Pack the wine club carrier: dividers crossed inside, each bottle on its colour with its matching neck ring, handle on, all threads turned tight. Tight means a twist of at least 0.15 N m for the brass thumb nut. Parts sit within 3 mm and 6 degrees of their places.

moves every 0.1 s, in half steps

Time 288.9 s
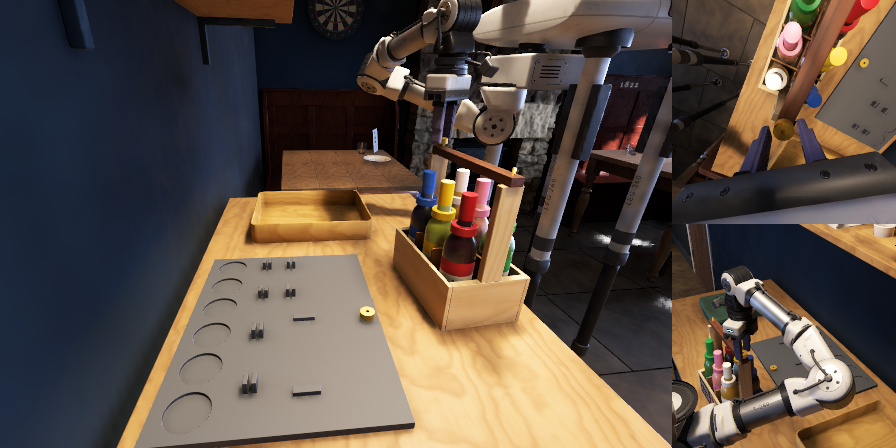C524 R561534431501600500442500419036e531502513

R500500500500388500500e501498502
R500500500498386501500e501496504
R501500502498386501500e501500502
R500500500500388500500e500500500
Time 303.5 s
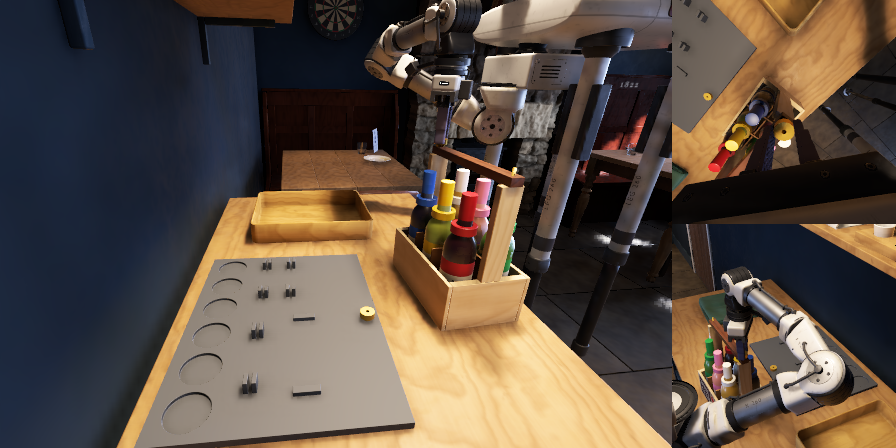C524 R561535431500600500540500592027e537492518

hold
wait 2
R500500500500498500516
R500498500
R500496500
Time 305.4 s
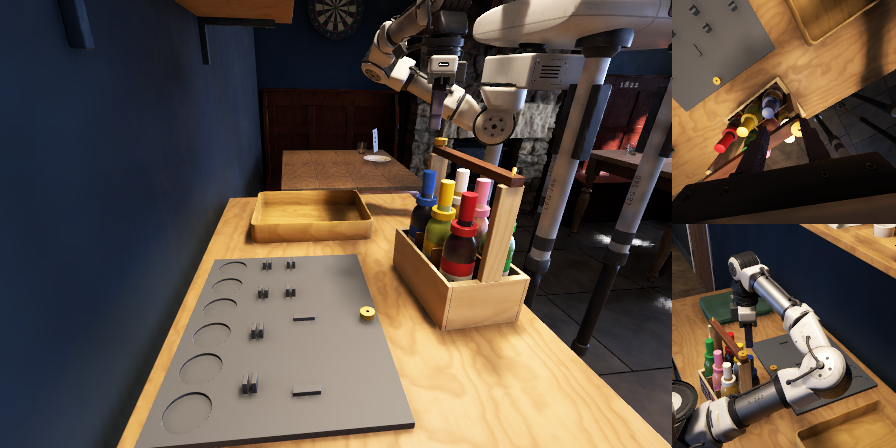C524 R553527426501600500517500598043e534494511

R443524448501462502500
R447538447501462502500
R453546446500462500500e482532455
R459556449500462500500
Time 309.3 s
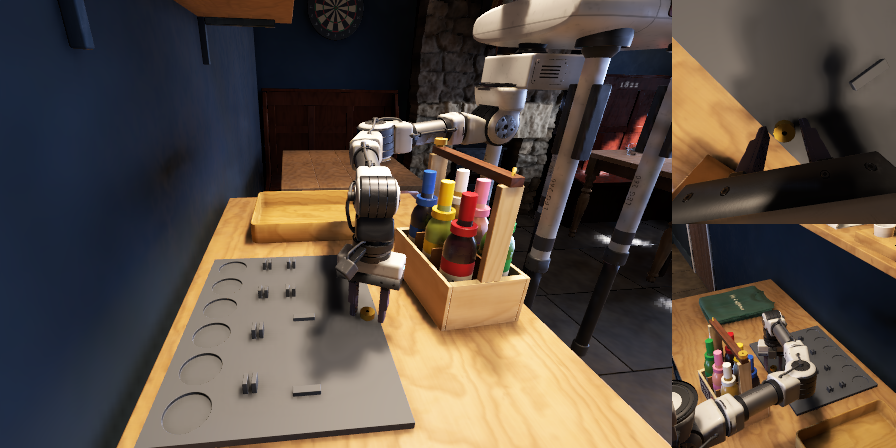C524 R520605373500600500406500534039e529540464

R500500500500500500461
hold
hold
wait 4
R500480500500498500500
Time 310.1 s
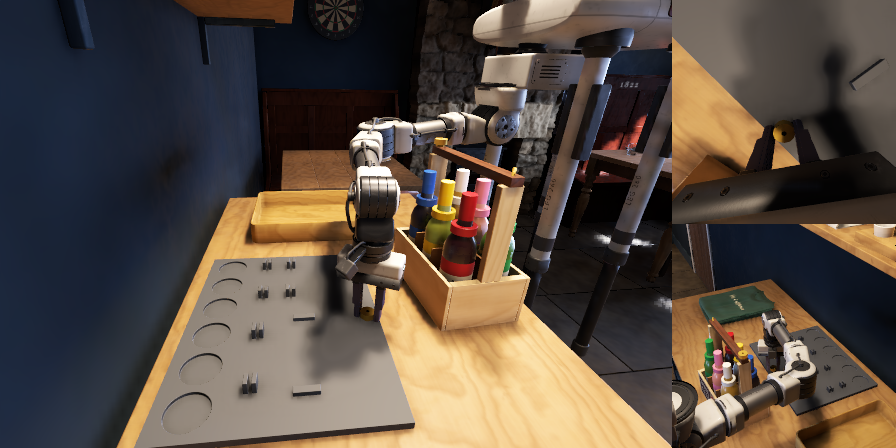C524 R520605373500600500406500534027e529540464

R503460501500494500500
R509442501500486500500e497466503
R515436501500476500500e499460503
R519428500501466502500
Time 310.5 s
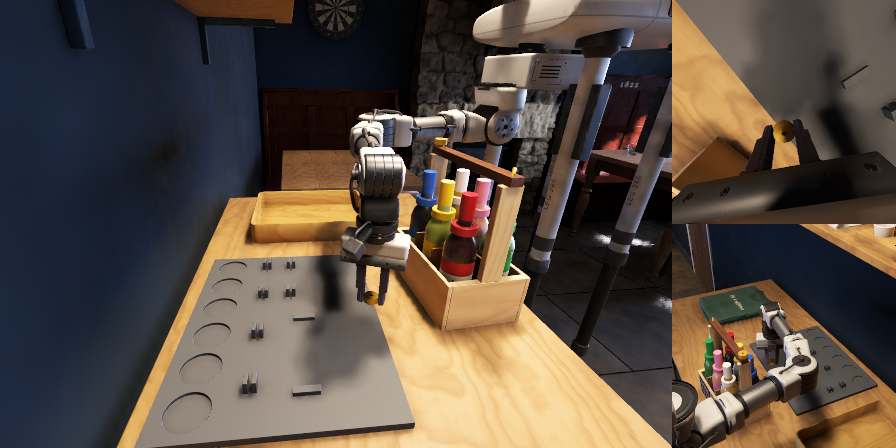C524 R522595373500600499403500525027e528534464

R526424501500462500500
R532420501502460499500
R536416500502460499500e504456499
R538418499500460500500e504454494
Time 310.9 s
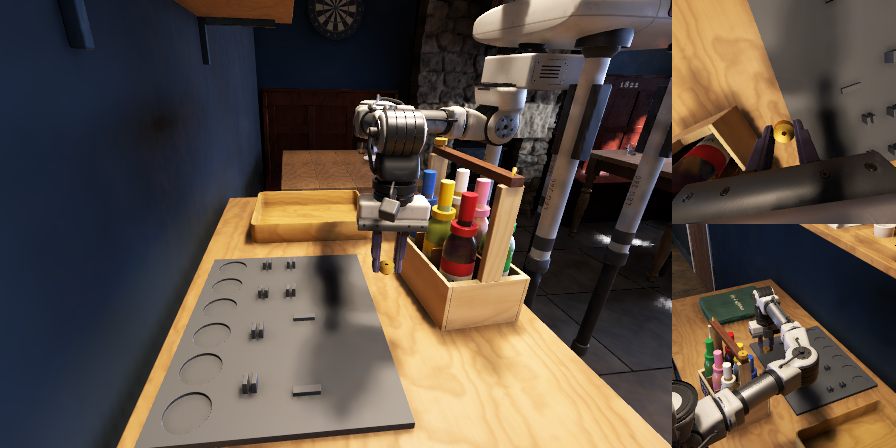C524 R528578373500600500400500496027e528526464

R539420501500460500500e505458496
R540422501500460500500e506464494
R540422499502460499500e509464490
R542422498502460499500e511464488
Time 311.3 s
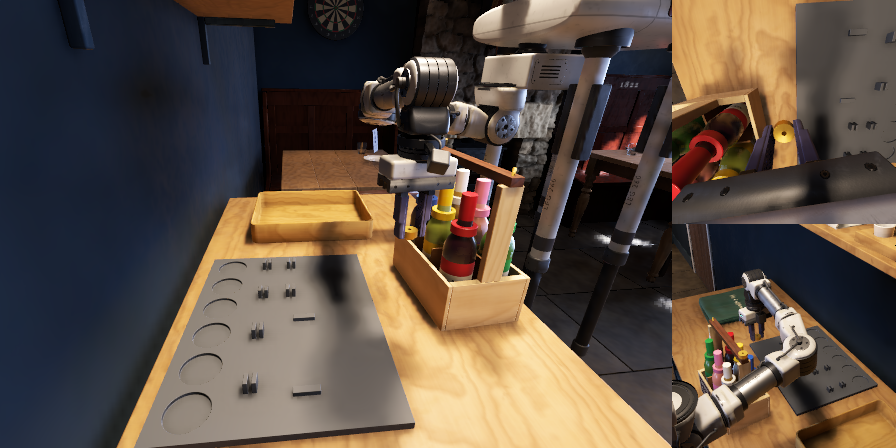C524 R536561374500600500405499467027e530518463

R542422500500462500500e512464485
R544422499500462500500e513456489
R544424499500460500500e520438491
R548426498502460499500e521442488
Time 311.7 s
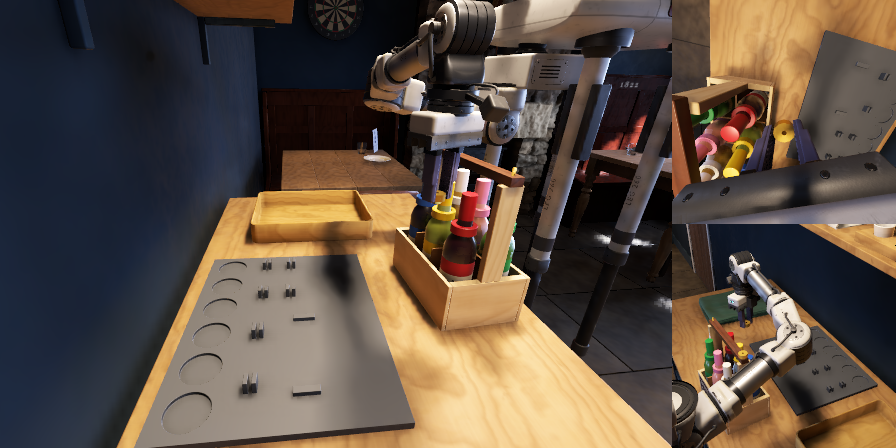C524 R546545373499600499419499442027e533508461

R550432497502462499500e520458484
R556438497500462500500e519472481
R564446496500460500500e518476479
R571456498500460500500e519480476
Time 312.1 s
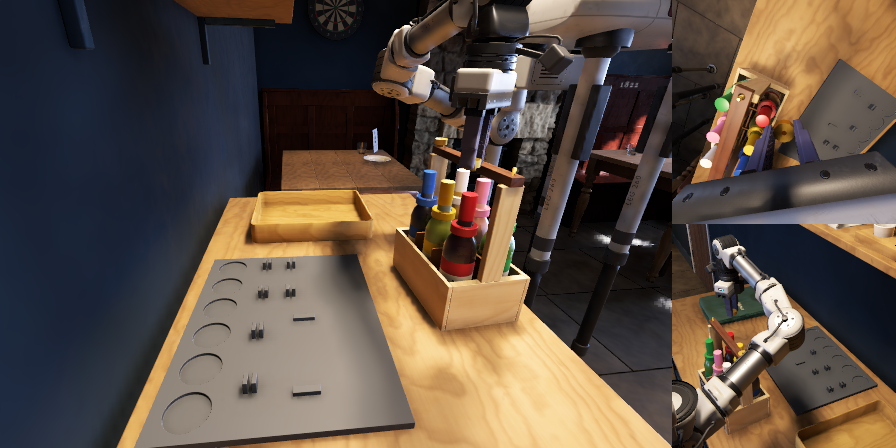C524 R557532373499600500439499421027e537501457

R576464499502460499500e518484474
R570474499500464500500e517490475
R563480497499468498500e515492478
R548490498499474498500
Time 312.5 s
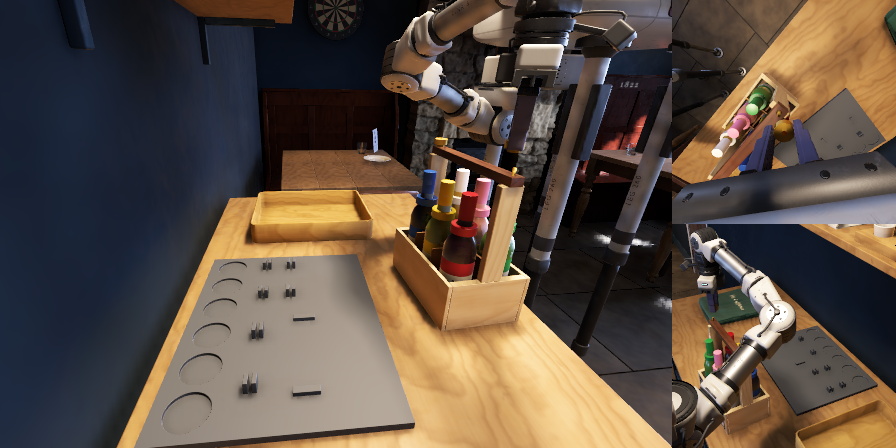C524 R572526373500600500462500408027e541498452

R532496499500482500500
R517508500
R506514500500498500500
R500512500
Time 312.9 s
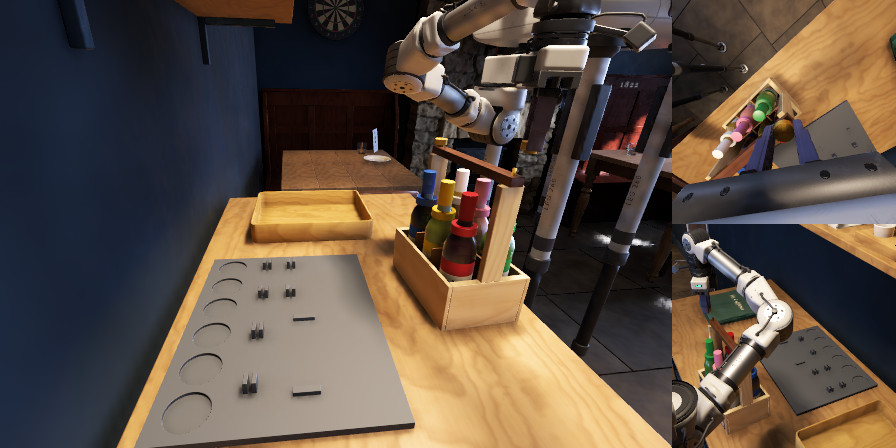C524 R577527373500600500470500405027e541499451

hold
hold
hold
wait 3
R492504501
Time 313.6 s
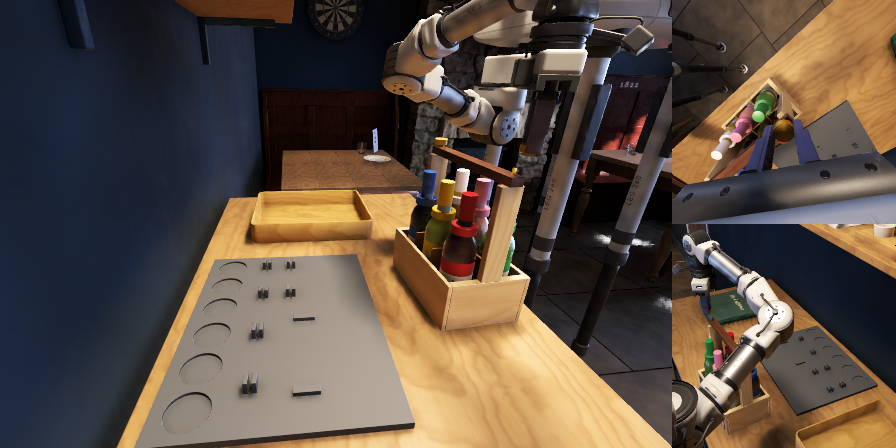C524 R576527373500600500469500405027e541499451

R485510501502500499500
R484514503
R486516503
R492514501
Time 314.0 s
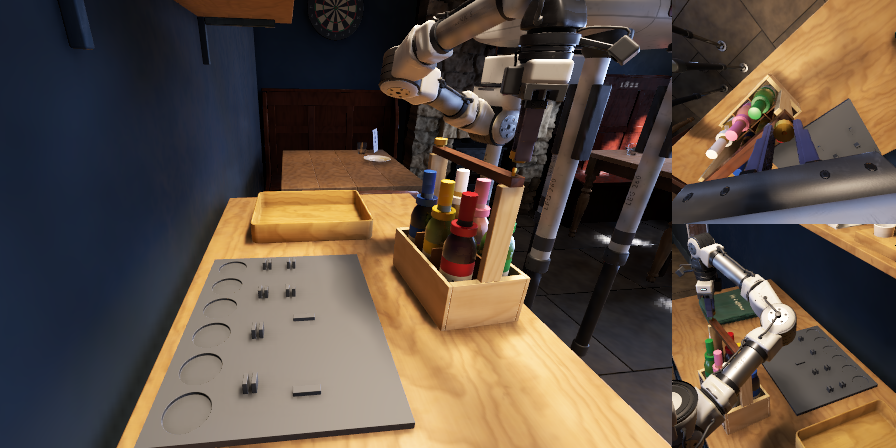C524 R573530373500600500469500405027e540501452

R496512501
R498508501
hold
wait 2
R500502500
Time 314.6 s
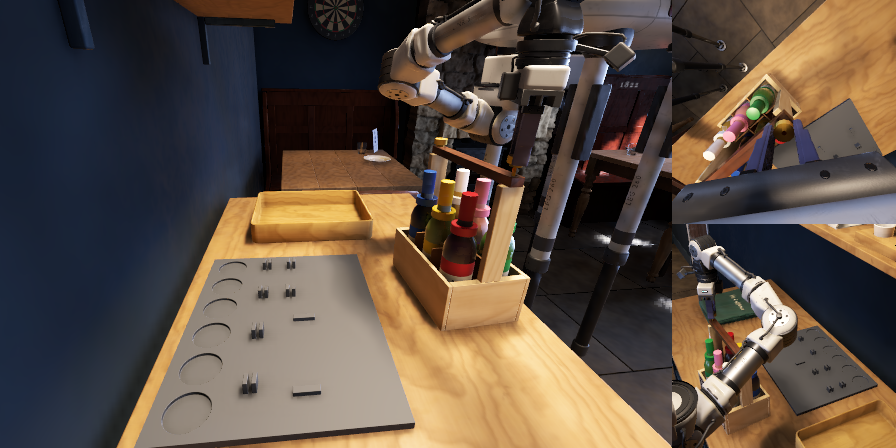C524 R573532373500600500469500405027e539502452

R500506500
R500508500
R500510500
R500512500
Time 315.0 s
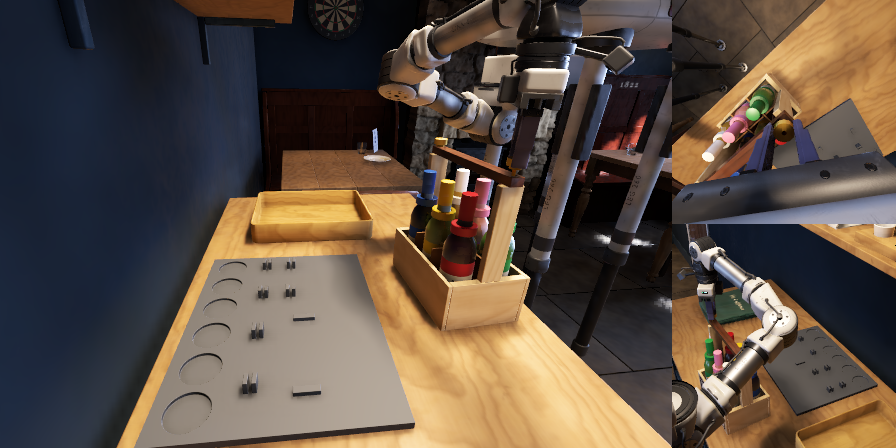C524 R573533373500600500469500405027e539503452

R500510500499500498500
R500508500
R501508497e499498503
R500500500
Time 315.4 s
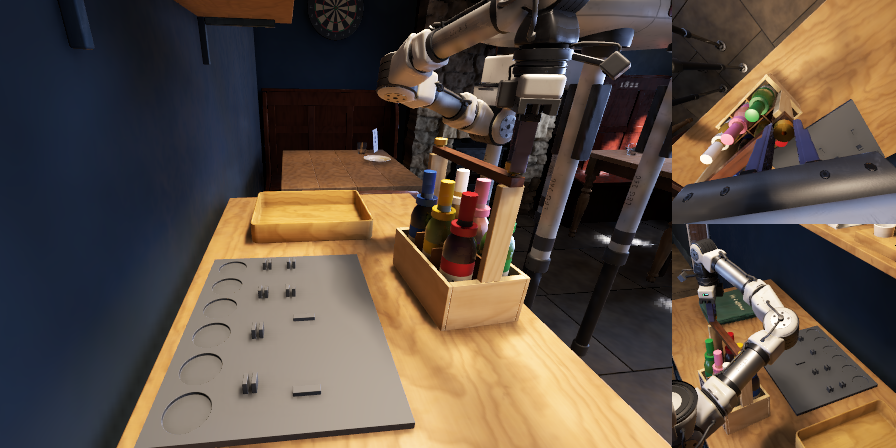C524 R573534373501600500469500405027e538503453

R500498500
hold
hold
hold
hold
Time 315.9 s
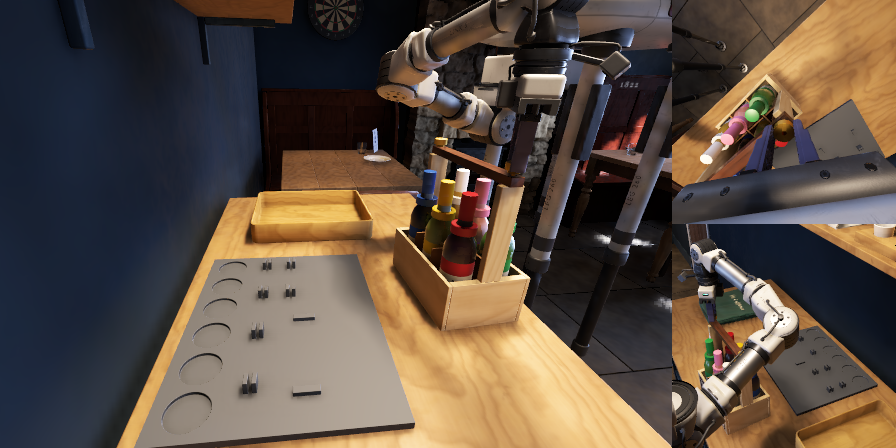C524 R573534373501600500469500405027e538503453

R501496497500522500500
R501496497500548500500
R499496498500576500500
R499496498500598500500
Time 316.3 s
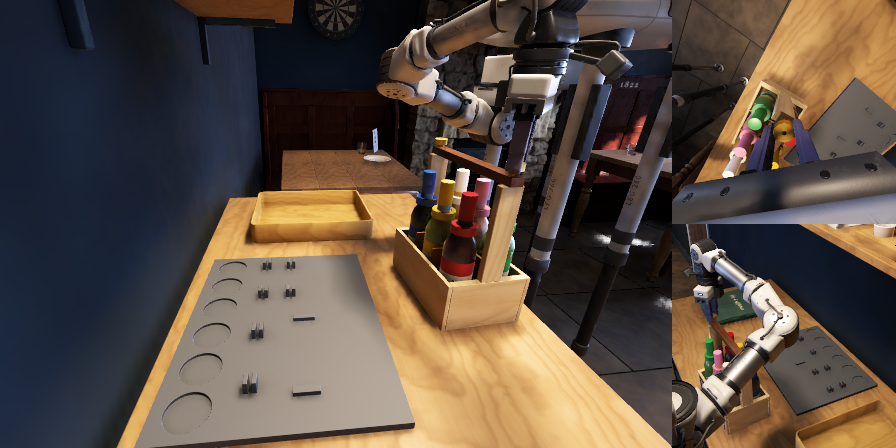C524 R573534373501600500435501424027e538502453

R499496498500610500500e508470510
R499496498500612500500
R499496498501612502500e512464511
R497496499501612502500
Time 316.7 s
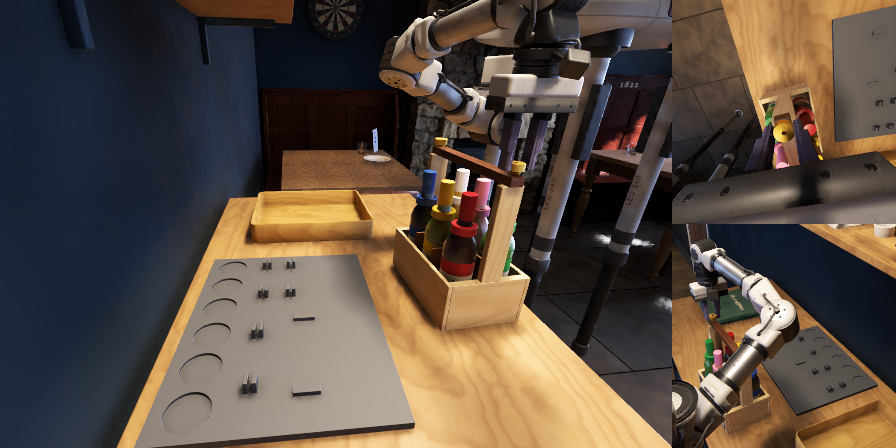C524 R573534373501600501400501494027e540496455

R497496499500612500500e505486502
R497496499500612500500
R497496499501612502500e499502498
R497496499501612502500
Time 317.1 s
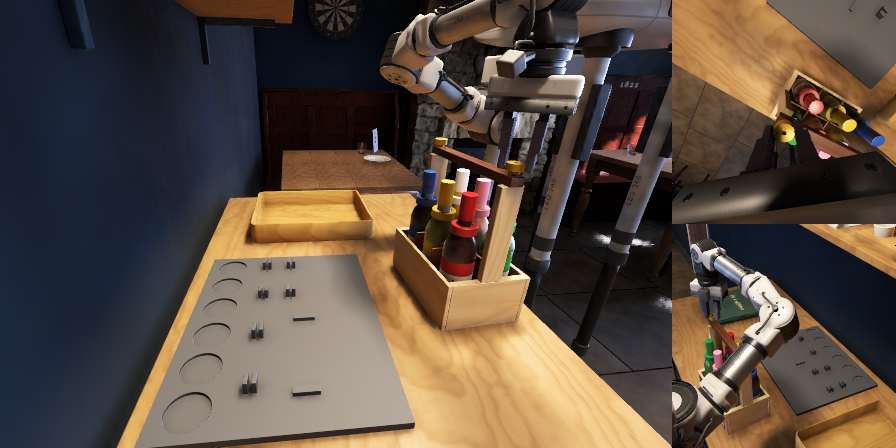C524 R573534373501600501426500567027e540494456

R497496499501612502500e500500500
R498496501499612503500e500500500
R498496501499612503500
R498496501501612502500e500498500
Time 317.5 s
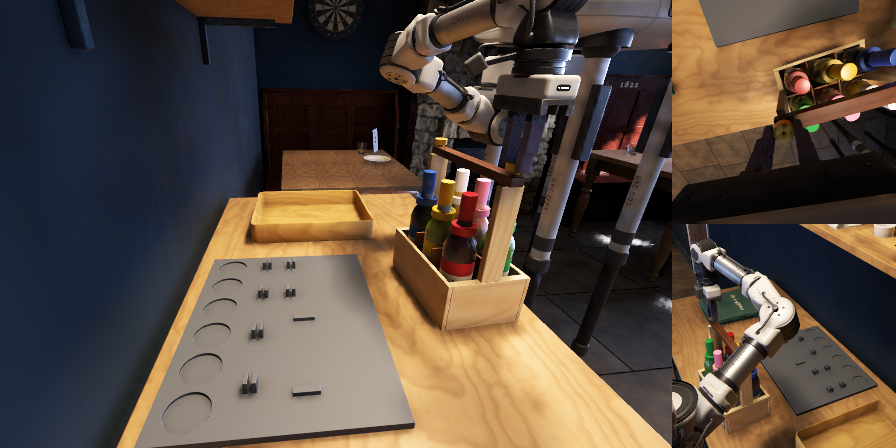C524 R573534373501600500496500600027e540494456

R498496501500612500500
R500496500500608500500
R500496500501590502500
R498496501501566502510
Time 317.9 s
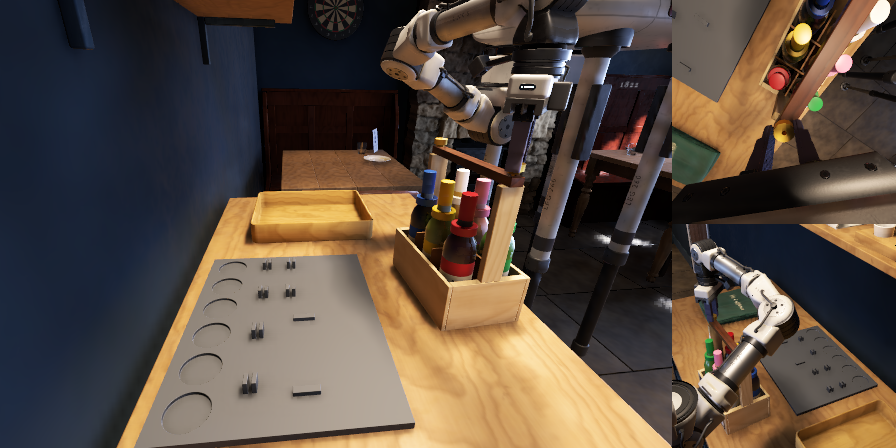C524 R573534374501600500562499579027e541492457

R498496501500536500500e503496501
hold
hold
hold
hold
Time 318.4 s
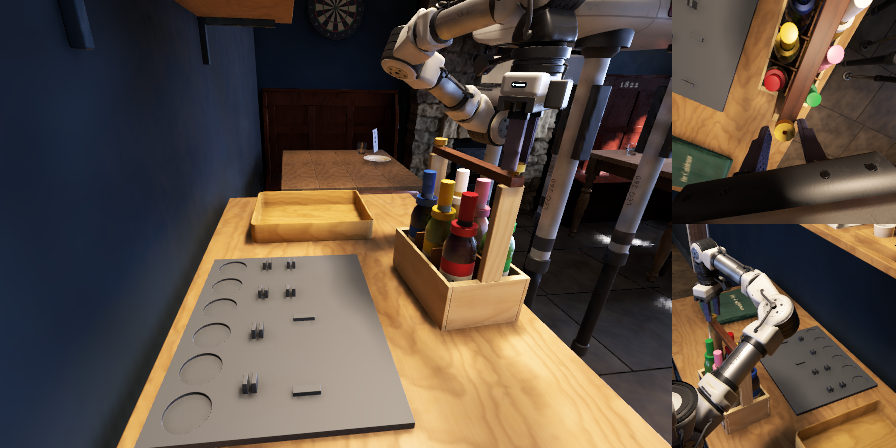C524 R572534374501600500569499572037e541491458

R502502499500478500500
R502500499500450500500
R502500499500422500500
R499500498500400500500e492528488
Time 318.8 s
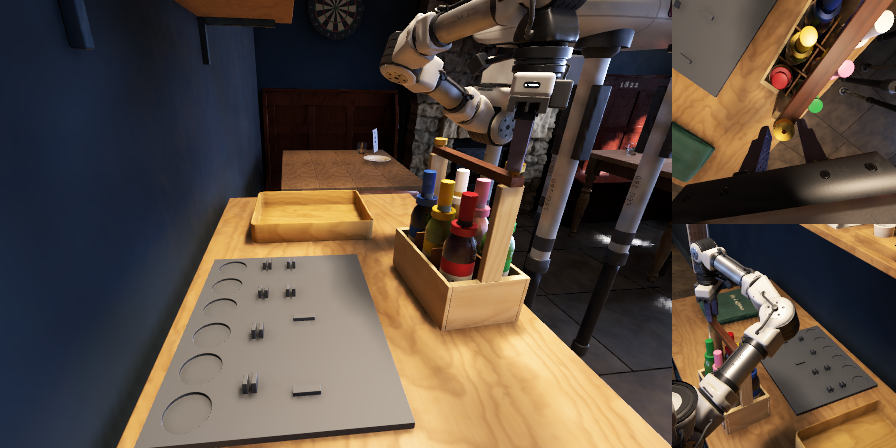C524 R573534373501600500543500590037e540495456

R500500500500390500500
R500500500500388500500
R500500500500388500500e493528487
R500500500500388500500
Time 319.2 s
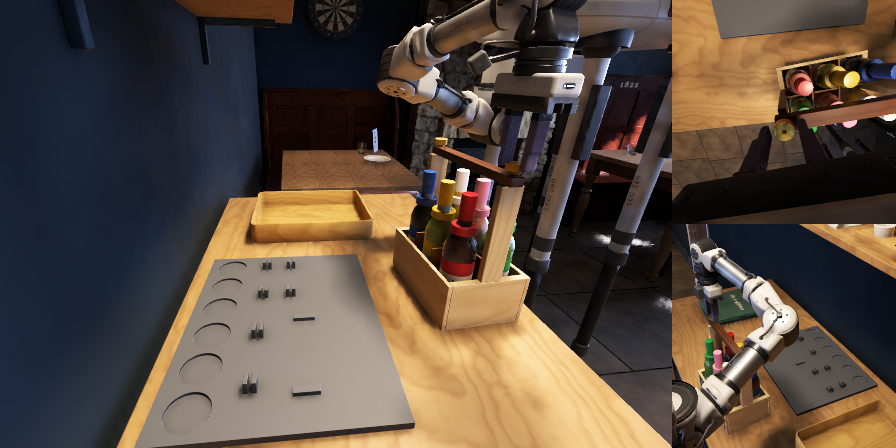C524 R573534373501600500465500594037e539501454

R502500499500388500500e497516492
R502502499500388500500e500498500
R500500500500388500500
R498500501500388500500e500498500
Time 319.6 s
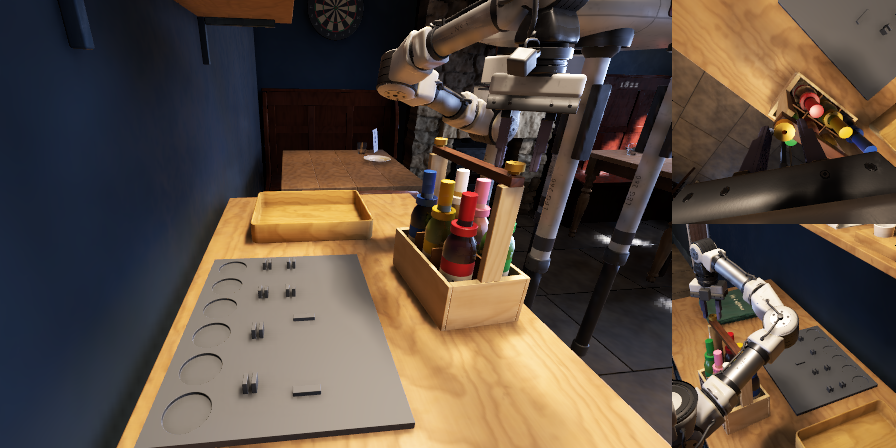C524 R573534373500600500408500539037e538503453

R500500500502386499500e501494502
R500500500500386500500
R502500499500388500500e499502498
R500500500500388500500e501494504
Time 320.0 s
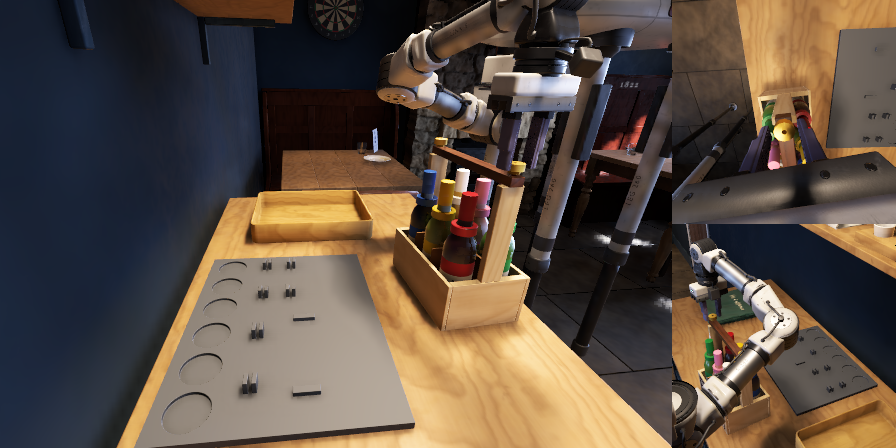C524 R573534373500600500408500460037e538504452

R498498501500388500500e500500500
R500500500499388498500e501496502
R500502500500388500500e500496500
R500500500500388500500e499502498
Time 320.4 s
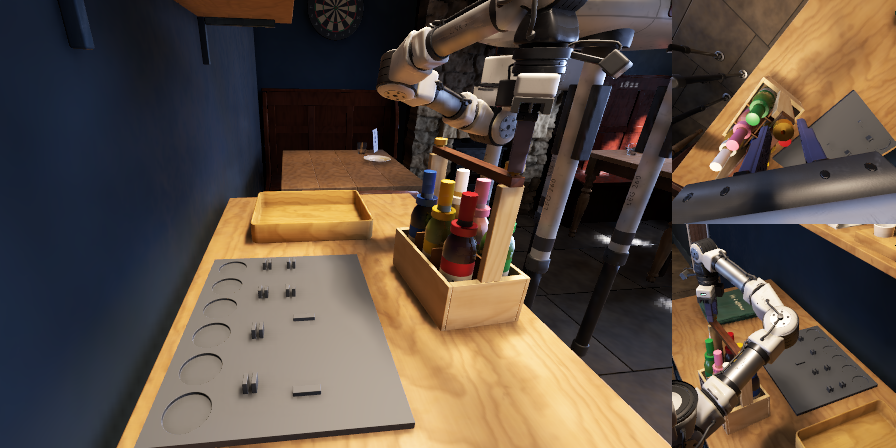C524 R573534373500600500466500406037e538502453

R500500500500388500500e500498500
R500500500500388500500e500500500
R500500500500386500500e501496502
R500500500500386500500e500498500
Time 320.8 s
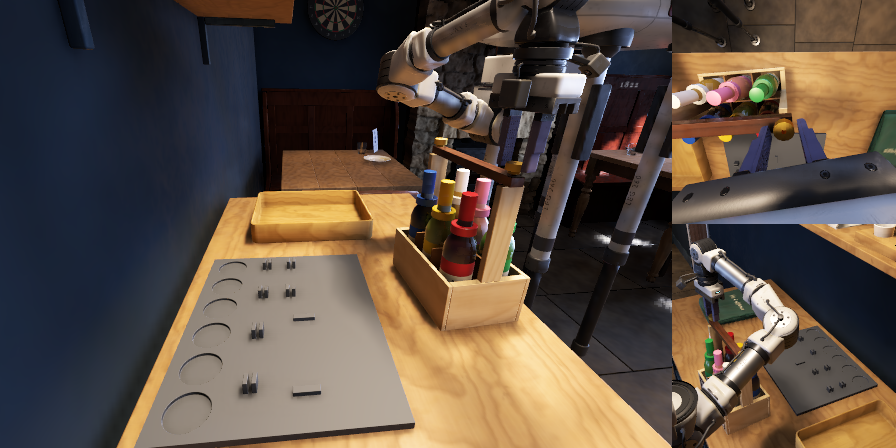C524 R573534373500600500545500411037e538503453

R500498500500388500500e499506496
R500500500499388498500e499504498
R500500500499388498500e500498500
R500500500500392500500e499504498
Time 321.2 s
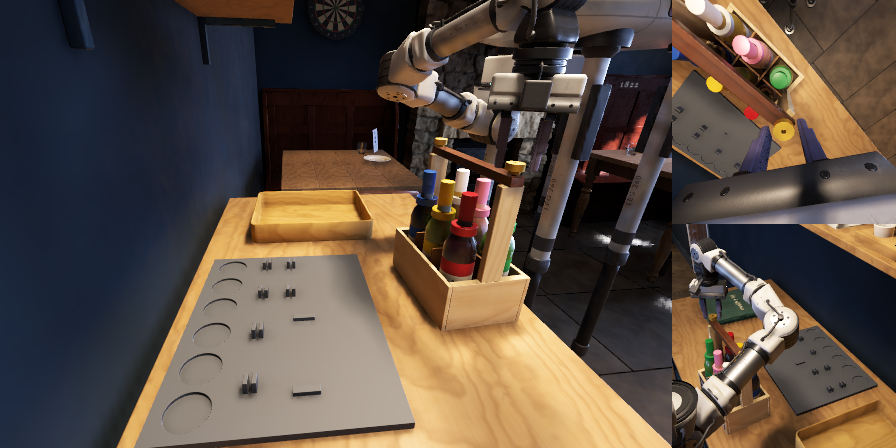C524 R573534373501600500596499471037e538503453

R500500500500410500500
R500500500500434500500
R500500500500464500500
R500500500
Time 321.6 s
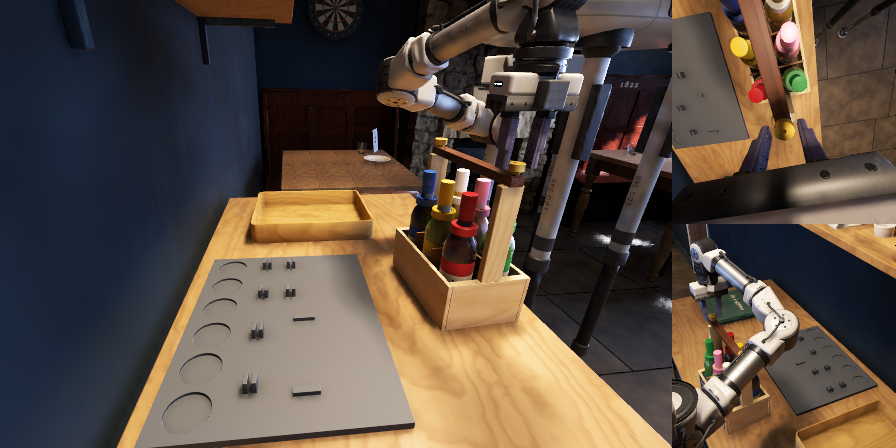C524 R573534373501600500598499520037e538506451

hold
R500500500500500500464
hold
hold
hold
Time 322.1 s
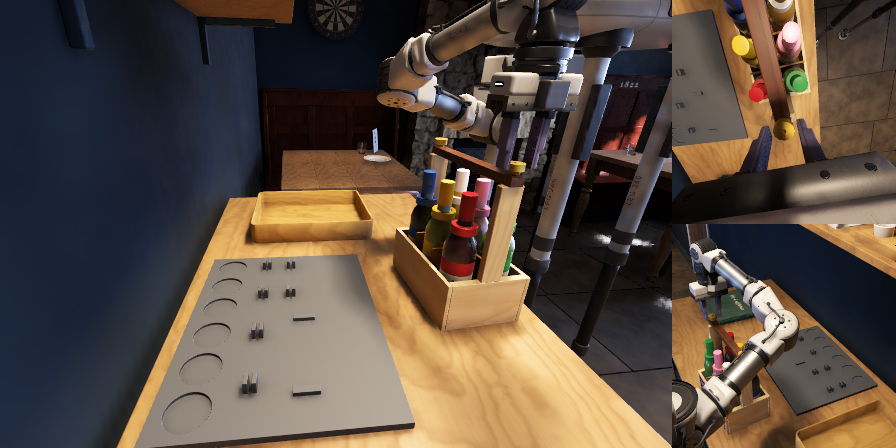C524 R573534373500600500598500522029e538506451

hold
hold
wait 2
R500500500500524500500e502488506
R500500500500550500500
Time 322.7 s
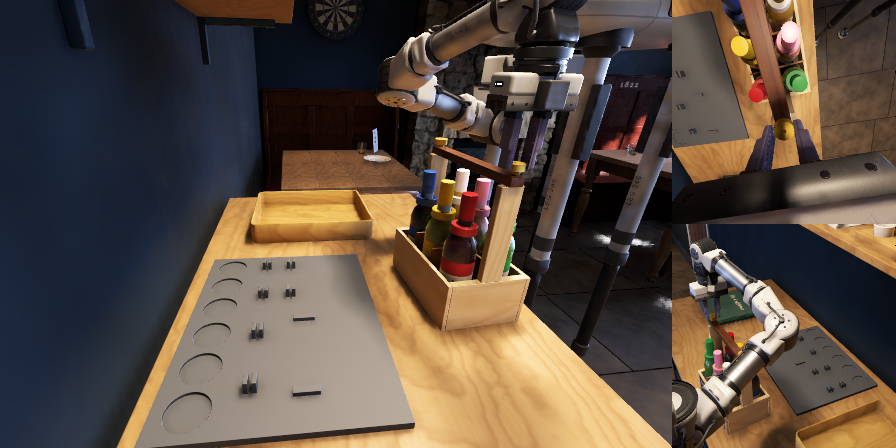C524 R573534373501600500599499516027e538505452

R500500500500578500500e503480508
R500500500500598500500
R500500500500610500500e506470511
R500500500500612500500
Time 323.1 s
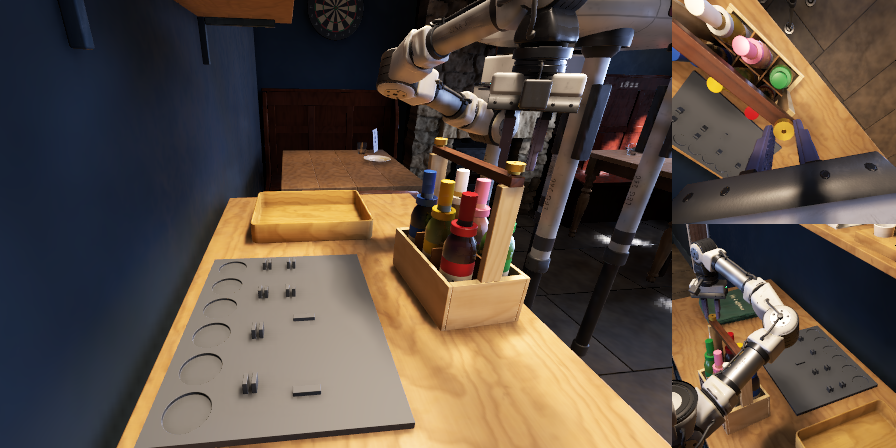C524 R573534373501600500588499452027e539501454

R500500500501612502500e508466512
R500500500501612502500
R500500500500612500500e511466513
R500500500500612500500e504486505
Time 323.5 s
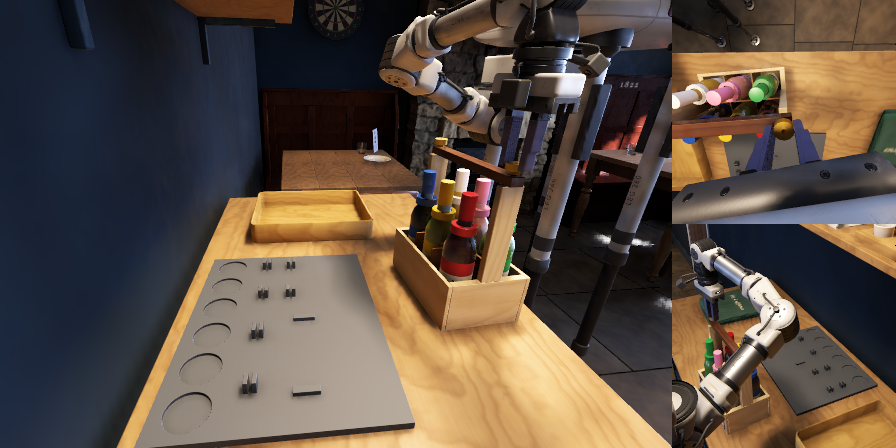C524 R573534373501600500526500403027e540494456

R500500500500614500500
R500500500500614500500e498508494
R500500500500612500500
R500500500500612500500e501502496
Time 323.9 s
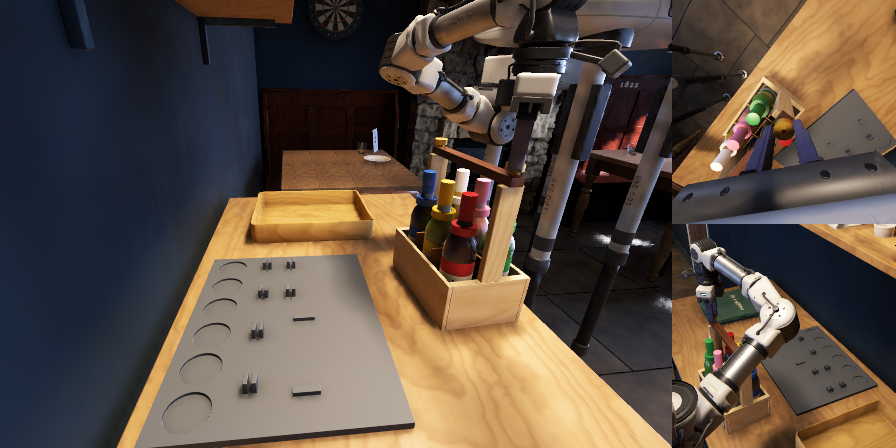C524 R573534373501600500447500415027e540494456

R500500500500612500500
R499500498500612500500e502494499
R499500498500612500500e501502496
R499500498500614500500
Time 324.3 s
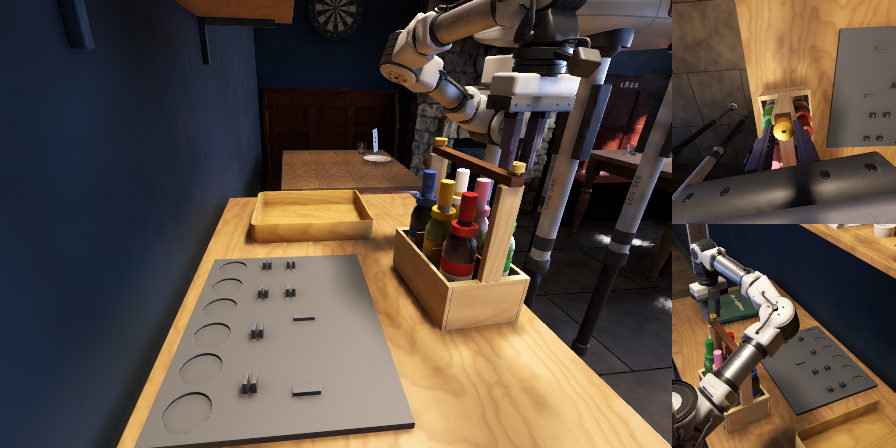C524 R573534374501600500402501480027e540494456

R499500498500614500500e499502498
R499500498500612500500
R499500498500612500500e499506496
R499500498501614502500
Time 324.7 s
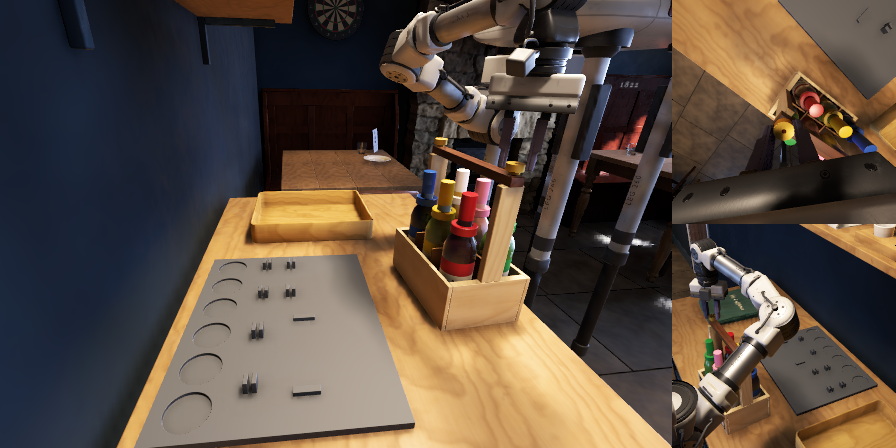C524 R573534374501600500413501548027e541494456

R499500498501614502500e499502498
R499500498501612502500e500502500
R499500498500612500500e497508499
R499500498500612500500e498502501
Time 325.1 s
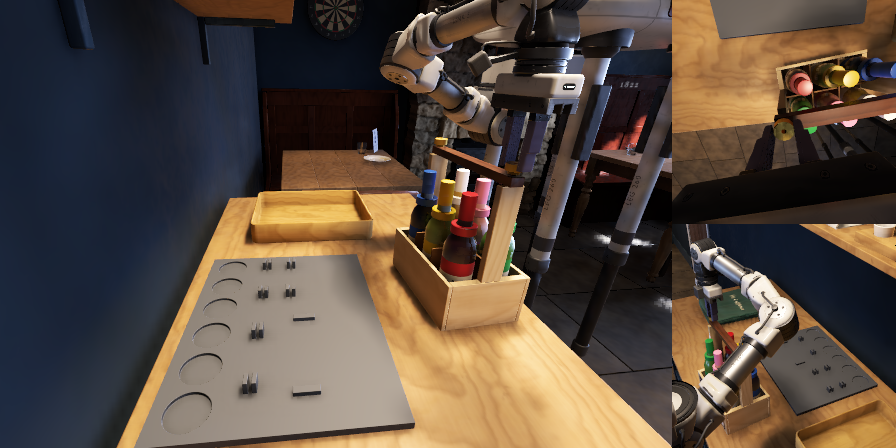C524 R573534373501600501485500599027e541494456

R499500498500612500500
R498500501501610502500
R498500501501590502500e503494501
R498500501501566502510
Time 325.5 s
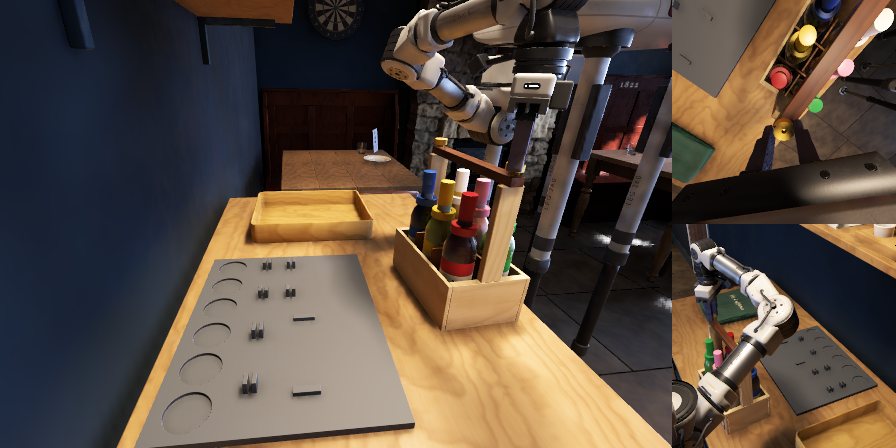C524 R573534373501600501557499582027e541492457

R500500500500536500500
hold
hold
hold
hold
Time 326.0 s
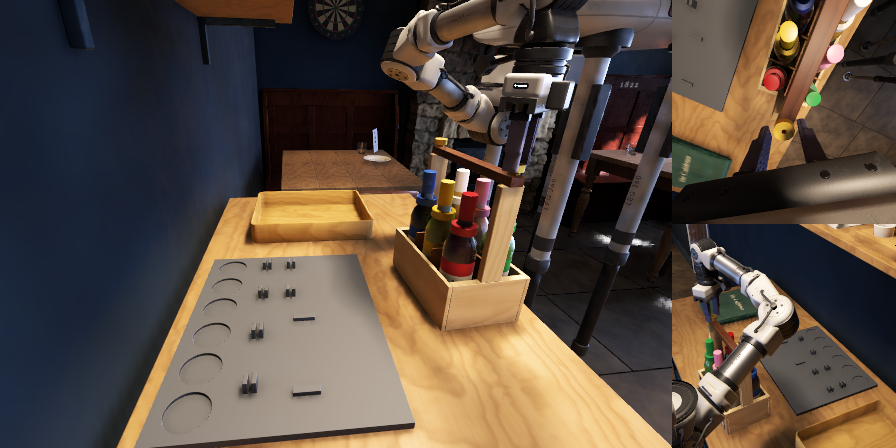C524 R573534373501600501569499572037e541492457

R500500500500478500500
R500500500500452500500
R499500498500422500500
R500500500500400500500
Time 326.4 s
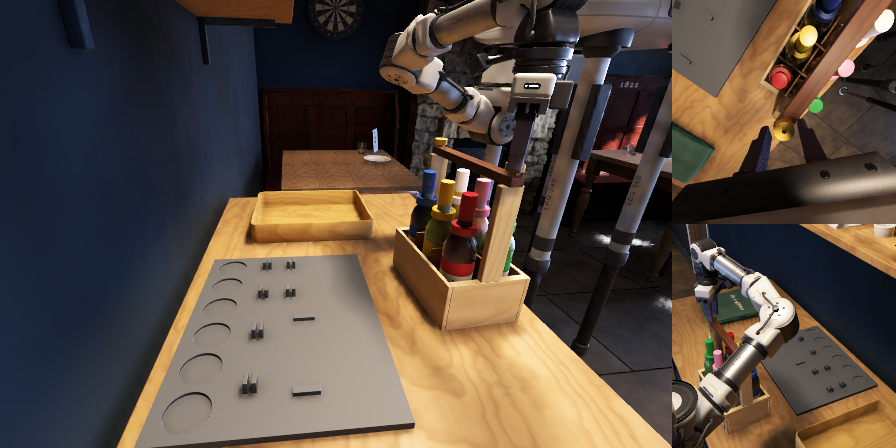C524 R573534373501600501551499586037e540495456

R500500500500390500500e490532489
R500502500500388500500
R500500500499388498500e494528489
R500500500499388498500
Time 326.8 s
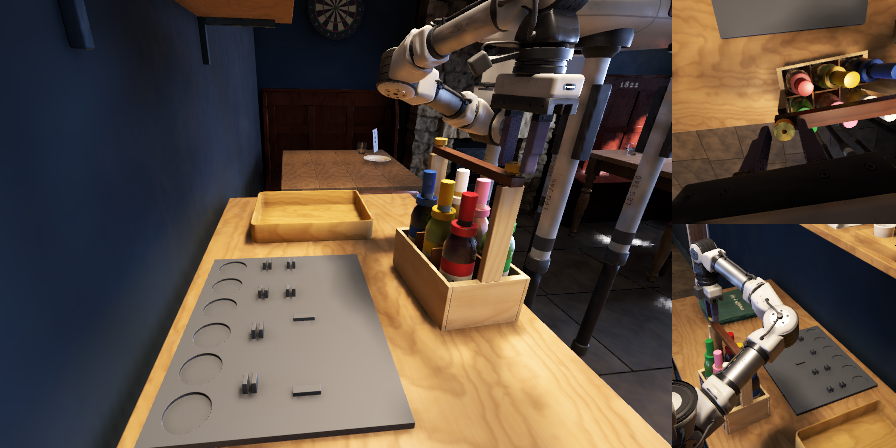C524 R573534373501600500465500594037e538502453

R500500500500388500500e499502498
R500500500500388500500e502494499
R500500500500388500500e500498500
R500500500500388500500e501496502
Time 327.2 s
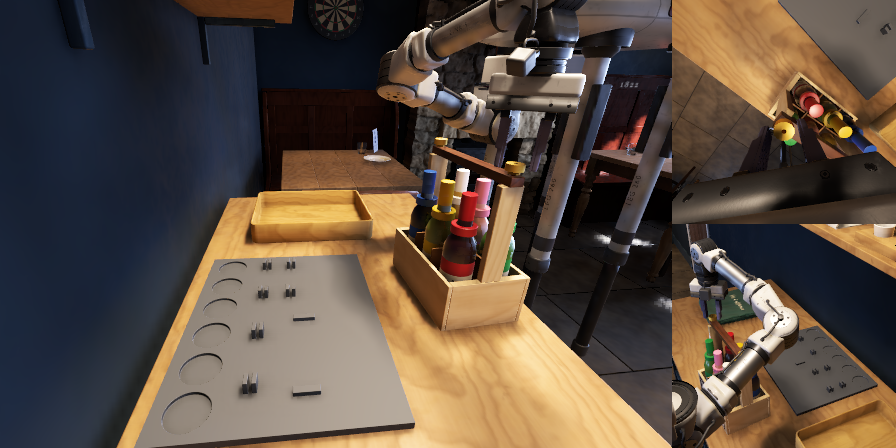C524 R573534373501600500408501539037e538503453

R500500500500388500500e500500500
R500500500500386500500e500498500
R500500500500386500500e500496500
R500500500500388500500e499504498
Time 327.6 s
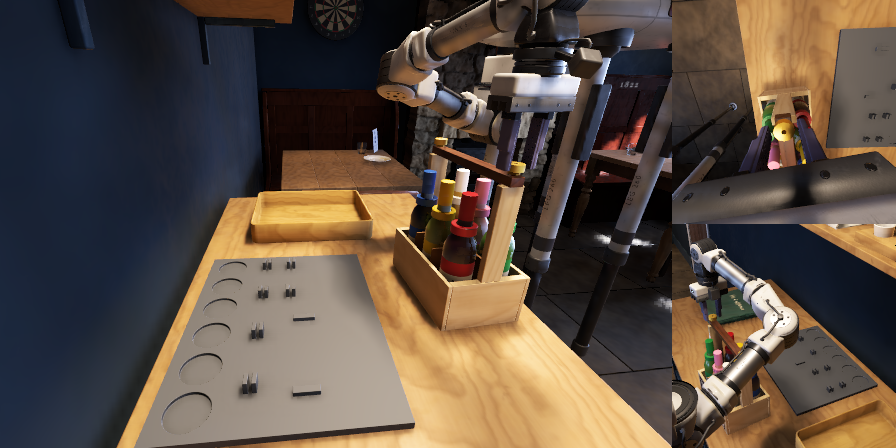C524 R573534373501600500405501469037e538502453

R500500500500388500500e501496502
R500500500500388500500e500498500
R500500500500388500500e499508496
R500500500500388500500e500500500
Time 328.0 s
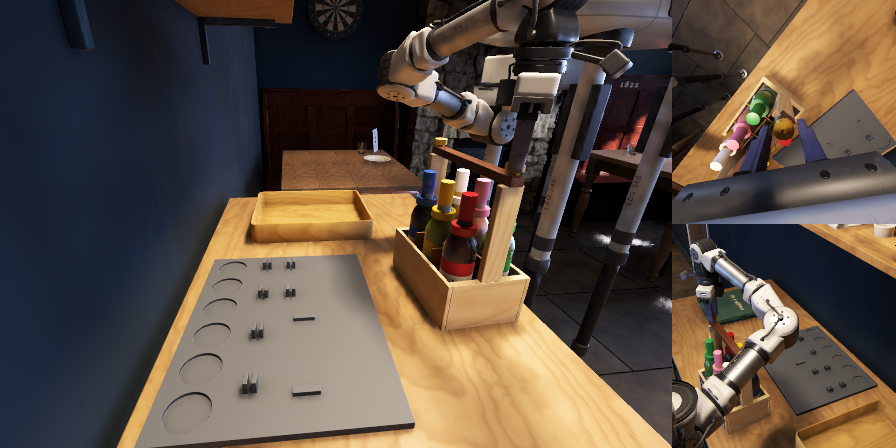C524 R573534373500600500466500406037e538503453

R500500500500388500500e501496502
R500500500500388500500e500502500
R500500500499386498500e500498500
R500500500499386498500e500500500
